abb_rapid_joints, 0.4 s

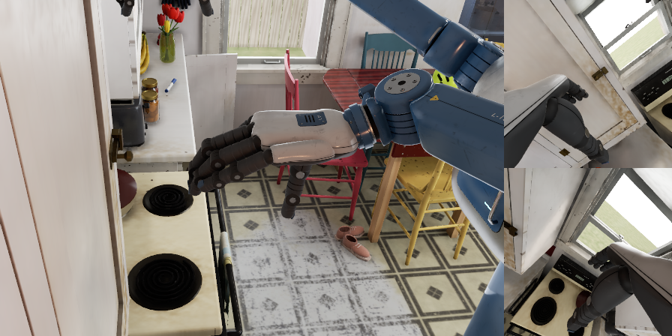R joints 114 46 -79 85 81 -91 38, 809 -303 1782, 0 0 -100, 100 0 0, 136, tips 21 -16 175, 30 148 177, 6 149 178, -18 150 173, -40 147 146. L joints -48 133 65 130 52 -67 90, 701 131 1641, 42 -3 -91, -90 9 -42, 136, tips 21 16 175, 30 -145 178, 6 -149 178, -18 -150 173, -40 -147 146. Torso joints 764. Camera 824 759 2145, -17 -80 -58, -99 15 7
T_ROB_R: MoveAbsJ [114.4,45.7,-79.2,84.9,80.9,-90.7,38.3], vmax, fine, tool0;
T_ROB_R: g_MoveTo 136.3;
T_ROB_R: Set_thumb [21.2,-15.5,175.3];
T_ROB_R: Set_index [29.9,148.4,177.0];
T_ROB_R: Set_middle [5.6,149.1,178.0];
T_ROB_R: Set_ring [-17.8,149.7,172.7];
T_ROB_R: Set_little [-39.9,147.0,145.9];
T_ROB_L: MoveAbsJ [-47.6,133.2,65.0,130.2,52.2,-66.6,90.2], vmax, fine, tool0;
T_ROB_L: g_MoveTo 136.3;
T_ROB_L: Set_thumb [21.3,15.7,175.2];
T_ROB_L: Set_index [29.8,-144.6,178.2];
T_ROB_L: Set_middle [5.6,-149.2,177.9];
T_ROB_L: Set_ring [-17.8,-149.9,172.6];
T_ROB_L: Set_little [-39.9,-147.1,145.8];
Set_torso [763.7];

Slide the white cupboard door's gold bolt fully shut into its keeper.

T_ROB_L: MoveAbsJ [-47.5,133.3,65.0,130.2,52.3,-66.6,90.2], vmax, fine, tool0;
T_ROB_L: Set_thumb [21.3,15.4,175.3];
T_ROB_L: Set_index [30.7,-148.9,176.8];
T_ROB_L: Set_middle [5.7,-149.0,177.9];
